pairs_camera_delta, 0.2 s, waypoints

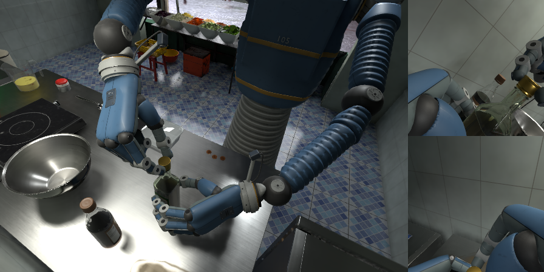R -107 62 514, 45 72 53, -28 68 -68, 11, tips 26 48 197, 29 100 199, 12 71 102, -19 68 91. L -106 171 619, -81 -15 56, 54 -57 62, 55, tips 26 -36 197, 37 -117 200, 8 -118 199, -22 -117 194. Camera 708, 7 -71 -71

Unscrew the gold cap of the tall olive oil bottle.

R: position x=+1 y=+0 z=+0 rotation rx=-0.4 ry=-1.1 rz=-2.0 grip=-11 thumb thumb_x=+1 thumb_y=+10 thumb_z=-3 index index_x=+2 index_y=-10 index_z=-2 middle middle_x=+0 middle_y=+1 middle_z=-1 ring ring_x=+0 ring_y=+1 ring_z=+0 | L: position x=+0 y=+0 z=+0 rotation rx=+0.1 ry=+0.1 rz=+0.1 grip=-15 thumb thumb_x=+2 thumb_y=-35 thumb_z=-9 index index_x=-1 index_y=+22 index_z=-4 middle middle_x=+0 middle_y=+9 middle_z=-2 ring ring_x=+0 ring_y=+4 ring_z=-1
